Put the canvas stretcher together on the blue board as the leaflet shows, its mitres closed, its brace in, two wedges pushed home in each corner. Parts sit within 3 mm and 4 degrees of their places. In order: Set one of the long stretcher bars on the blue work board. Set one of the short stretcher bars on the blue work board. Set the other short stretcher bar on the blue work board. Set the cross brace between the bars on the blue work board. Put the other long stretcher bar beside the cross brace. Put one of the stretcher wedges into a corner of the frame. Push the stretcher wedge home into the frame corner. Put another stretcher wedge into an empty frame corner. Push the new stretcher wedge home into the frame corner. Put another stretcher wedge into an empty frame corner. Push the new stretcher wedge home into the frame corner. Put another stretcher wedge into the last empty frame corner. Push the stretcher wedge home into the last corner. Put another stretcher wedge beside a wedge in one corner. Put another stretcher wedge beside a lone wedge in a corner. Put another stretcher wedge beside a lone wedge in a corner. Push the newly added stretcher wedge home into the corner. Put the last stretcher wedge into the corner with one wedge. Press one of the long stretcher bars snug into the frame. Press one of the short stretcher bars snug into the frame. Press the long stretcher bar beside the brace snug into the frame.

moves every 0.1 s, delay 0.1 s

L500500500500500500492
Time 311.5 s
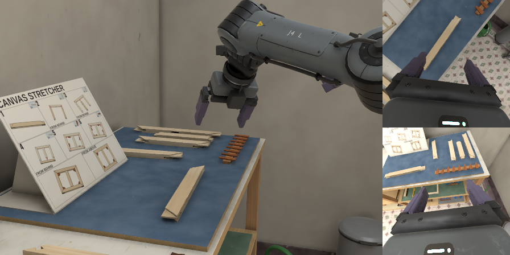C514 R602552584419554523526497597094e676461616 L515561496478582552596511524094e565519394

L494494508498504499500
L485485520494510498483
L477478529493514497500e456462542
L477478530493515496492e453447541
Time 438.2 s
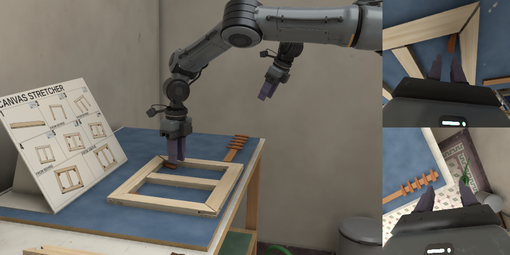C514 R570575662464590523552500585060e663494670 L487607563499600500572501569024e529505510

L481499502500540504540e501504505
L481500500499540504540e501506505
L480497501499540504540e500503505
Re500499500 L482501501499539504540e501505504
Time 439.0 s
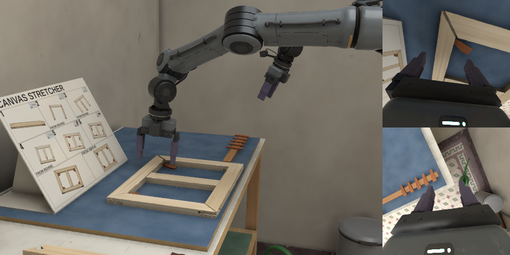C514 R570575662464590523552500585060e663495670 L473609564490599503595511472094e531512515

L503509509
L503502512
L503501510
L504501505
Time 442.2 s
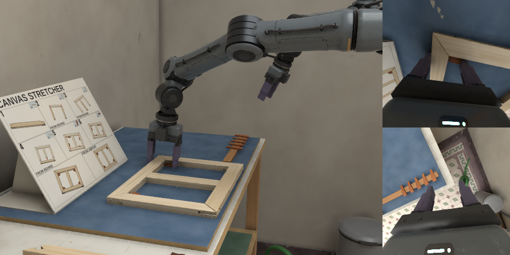C514 R570575662464590523552500585060e663495670 L478613572490599503595510471071e533514521

hold
hold
L500500500500500500508
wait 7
L500486500
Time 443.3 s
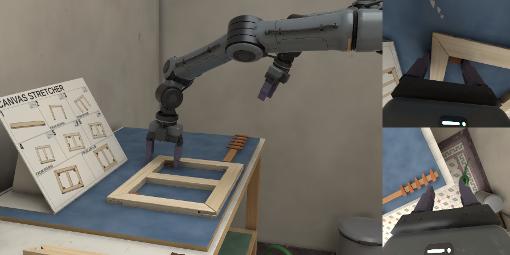C514 R570576662464590523552500585060e663495670 L478613572490599503595510471079e533514521

L501472500501499501495
L506466504503495501500
L514469509504490502500
L526479519508483503500
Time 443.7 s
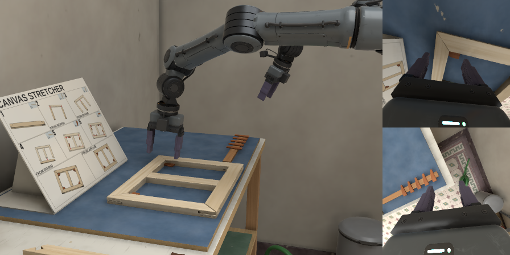C514 R570575662464590523552500585060e663495670 L479603572489599505596512475079e531508515

L535489526512476503495
L539494528514473503495
L540496529514473502495
L541498528513473498495
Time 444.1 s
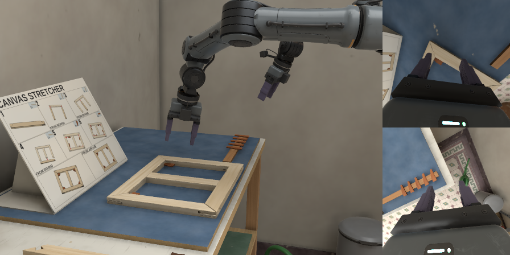C514 R570576662464590522552500585060e663495670 L493597582481597516598518510069e528505505

L542498527510473495495
L542500526507472493495
L543501527504472491495
L543502526501473489495
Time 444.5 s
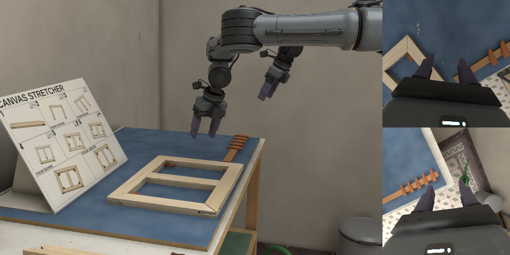C514 R570576662464590523552500585060e663495670 L514596596478595521583506556057e530511512

L543502525498473488495e514504539
L543503523496472487495e518495546
L542502522494473488495e522488546
L536502520493477490495e524486544
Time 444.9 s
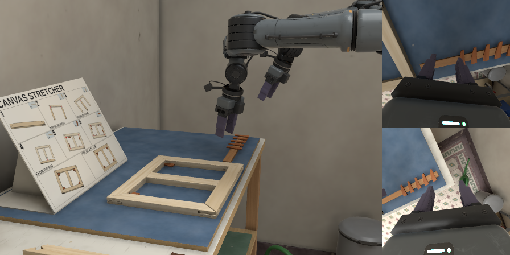C514 R570575662464590523552500585060e663495670 L530597605488598513557497582049e535511526

L530503515493480491495e524491535
L521500510495486494495e517494524
L512500507497492497495e510496516
L505500503499496499495
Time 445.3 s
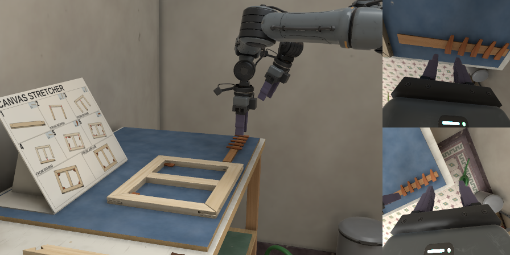C514 R570575662464590523552500585060e663495670 L544598613499600501529499596037e545507543

L502501501500499499495
hold
L500500500
L500502500
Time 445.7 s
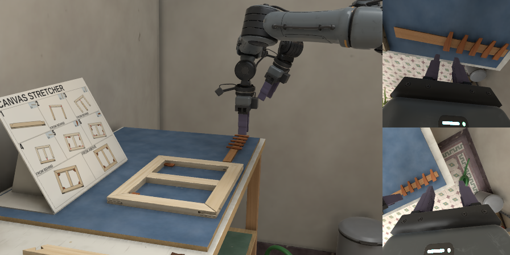C514 R570576662464590523552500585060e663495670 L545598613500600500527500596032e546507543

L499513500e502499503
L500525499e505505506
Re501500500 L500528499e504513504
L500526500500501501500
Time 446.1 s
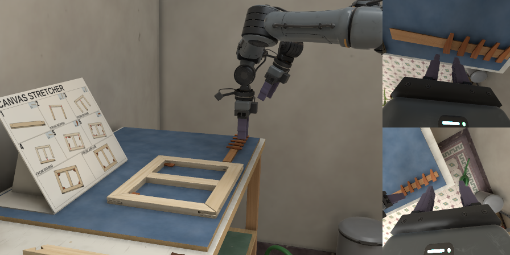C514 R570575662464590523552500585060e663494670 L545605613501600500527500596032e547509545

L500521499
L500512500
hold
L500502500
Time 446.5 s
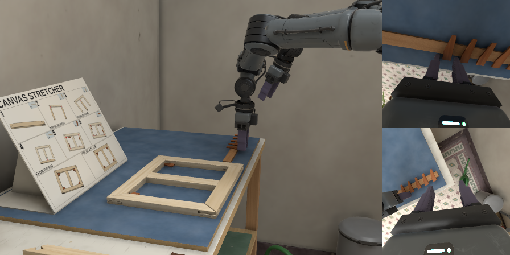C514 R570575662464590523552500585060e663495670 L545613613500600500528500596032e548513546

L500500500500500500495
hold
hold
hold
hold
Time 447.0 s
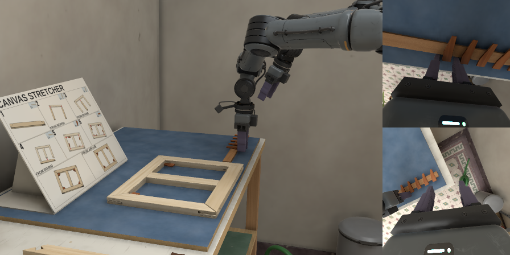C514 R570576662464590523552500585060e663495670 L545613613500600500528500596032e548513546

L500500500500500500495
hold
L500500500500500500495
hold
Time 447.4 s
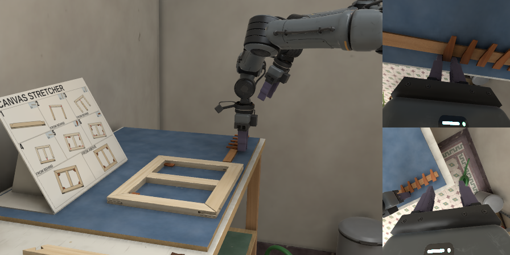C514 R570576662464590523552500585060e663495670 L545613613499600500528500596022e548513546

L500500500500500500495
hold
hold
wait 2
L500485500
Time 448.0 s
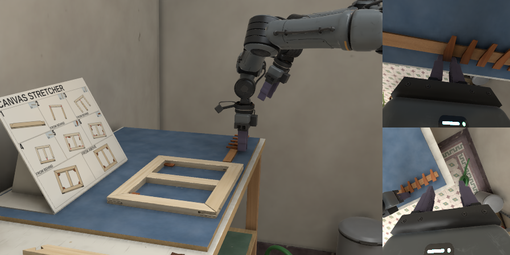C514 R570576662464590523552500585060e663495670 L545613613499600500528500596019e548513546

L499470499500501500500
L494465491502508502500
L489471481505516505500
L485483472506523508500
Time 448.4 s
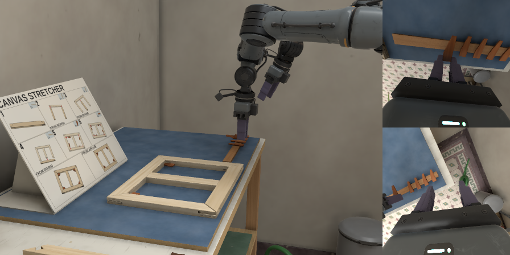C514 R570575662464590523552500585060e663495670 L543600609496600504540498592019e542504537

L482495466506528510500
L481501464506530511500
L481502463505531512500e482486452
L481502461501531511500e487486456
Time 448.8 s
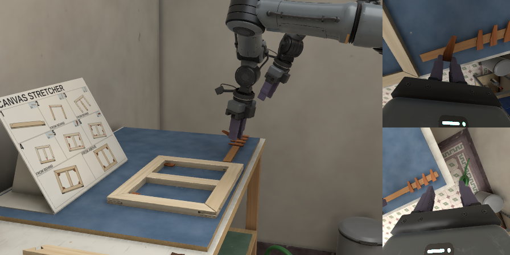C514 R570576662464590522552500585060e663495670 L534599593483597518576501565019e532497517

L481503460498531509500e491488460
L481505460495532507500e493492462
L482505459492532505500e493502460
L482506458490532502500e494510460
